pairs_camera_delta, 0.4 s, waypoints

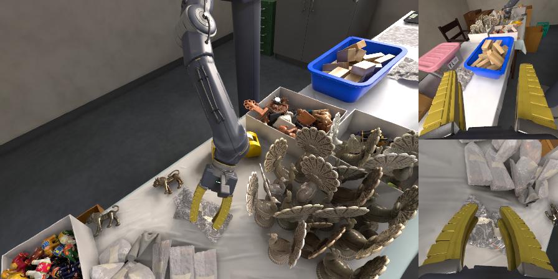R -13 228 601, -30 94 14, -95 -31 0, 43. L 755 -659 981, -37 87 -32, -85 -18 49, 110. Camera 613, -15 -68 -71

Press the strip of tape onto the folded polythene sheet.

R: position x=-3 y=+0 z=+2 rotation rx=+0.0 ry=+0.0 rz=+0.0 grip=+11 | L: position x=+0 y=+0 z=+0 grip=+1
